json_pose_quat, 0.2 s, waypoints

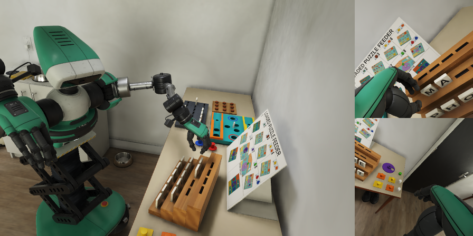R 438 -348 366, 0 0 -100, 100 0 0, 96, tips 15 -12 123, 21 106 124, 4 106 125, -13 107 122, -28 104 102. L 663 160 163, 7 11 -99, -98 -19 -9, 19, tips 15 -30 124, 24 -64 126, 6 -64 125, -10 -39 63, -21 -39 57. Base. Camera 972 -601 755, -42 77 -48, 86 51 7
{"right": {"position": [0.438, -0.348, 0.366], "rotation": [0.002, -0.707, -0.707, 0.001], "gripper": 0.096, "thumb": [0.015, -0.012, 0.123], "index": [0.021, 0.106, 0.124], "middle": [0.004, 0.106, 0.125], "ring": [-0.013, 0.107, 0.122], "little": [-0.028, 0.104, 0.102]}, "left": {"position": [0.663, 0.160, 0.163], "rotation": [0.063, -0.771, 0.633, 0.008], "gripper": 0.019, "thumb": [0.015, -0.030, 0.124], "index": [0.024, -0.064, 0.126], "middle": [0.006, -0.064, 0.125], "ring": [-0.010, -0.039, 0.063], "little": [-0.021, -0.039, 0.057]}, "base": [0.000, 0.000, 0.000]}

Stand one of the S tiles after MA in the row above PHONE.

{"left": {"position": [0.639, 0.210, 0.160], "rotation": [0.062, -0.772, 0.632, 0.010], "ring": [-0.010, -0.040, 0.065], "little": [-0.021, -0.039, 0.059]}}
